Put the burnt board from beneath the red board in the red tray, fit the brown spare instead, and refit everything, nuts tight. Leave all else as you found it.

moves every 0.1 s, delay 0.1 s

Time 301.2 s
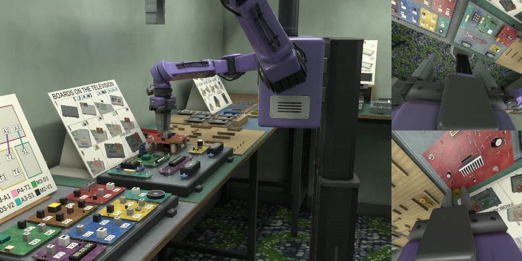C512 R470595697500600500426500433021e538538747 L475498584500600500512500599094e523474522

R500500498500583500500
R500500498500583500500e498493500
R500500498500583500500
R500500498500583500500e499496500
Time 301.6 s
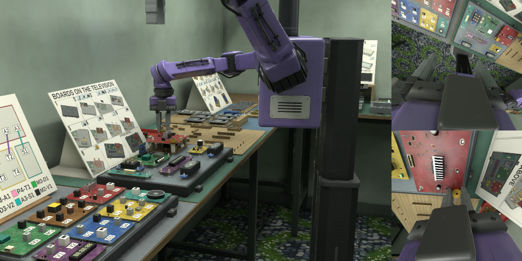C512 R471595697500600500401500516021e537535747 L475497584500600500512500599094e523474522

R500500498500583500500
R500500498500583500500
R499500499500583500500e500493501
R499500499500583500500
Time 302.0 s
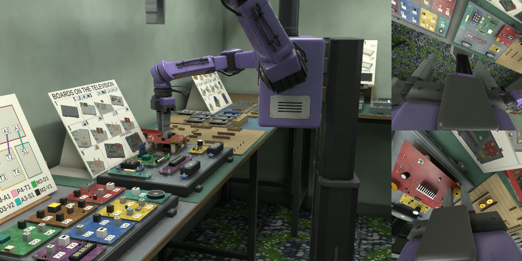C512 R471596696500600500451500587021e537533747 L475497584500600500512500599094e523474522

R499500499500583500500
R499500499500583500500e499494500
R499500499500583500500
R499500499500582500500
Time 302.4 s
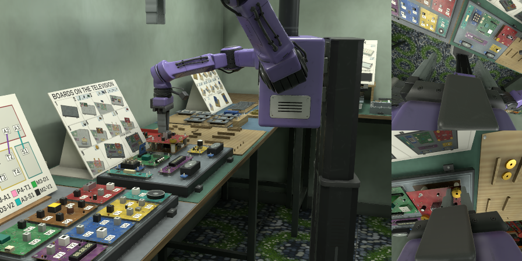C512 R471596696500600500538500593021e537530747 L475497583500600500512500599094e523474522

R499500499500577500500e499493500
R499500500500569500500
R499500500500552500500
R499500500500532500500
